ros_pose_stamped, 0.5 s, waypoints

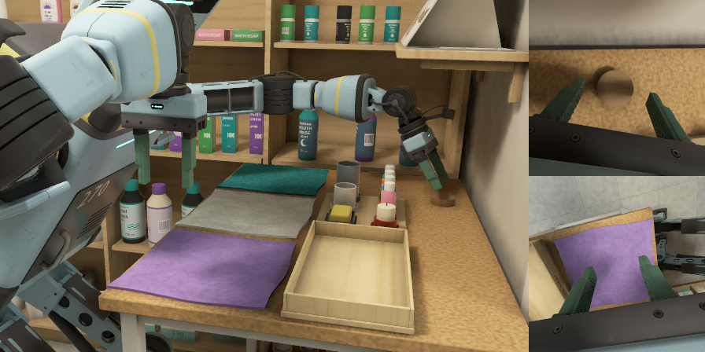R 324 -201 182, -1 -1 -100, -100 1 1, 57. L 771 356 55, 50 -15 -85, -27 -96 1, 81. Base. Camera 620 -892 397, -20 94 -27, 98 22 2
right_pose: {position: {x: 0.3235, y: -0.2010, z: 0.1820}, orientation: {x: 0.703, y: -0.711, z: 0.000, w: 0.008}}
right_gripper: {position: 0.0565}
left_pose: {position: {x: 0.7707, y: 0.3558, z: 0.0550}, orientation: {x: 0.954, y: -0.128, z: 0.269, w: 0.042}}
left_gripper: {position: 0.0810}
base: {forward: 0.0000, left: 0.0000, turn_left: 0.000}

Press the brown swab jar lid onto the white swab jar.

right_pose: {position: {x: 0.3234, y: -0.2009, z: 0.1821}, orientation: {x: 0.703, y: -0.711, z: -0.001, w: 0.008}}
left_pose: {position: {x: 0.7758, y: 0.3548, z: 0.0492}, orientation: {x: 0.956, y: -0.128, z: 0.261, w: 0.041}}
